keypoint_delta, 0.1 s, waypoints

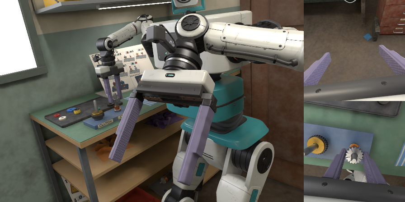R -225 340 1138, 0 100 0, 73 0 68, 45. L -37 219 343, -43 69 -58, -80 0 60, 128. Base. Camera 429, -4 31 95, 99 14 0

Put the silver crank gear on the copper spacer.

R500507499504501506496500498 L501500499500499501499501501
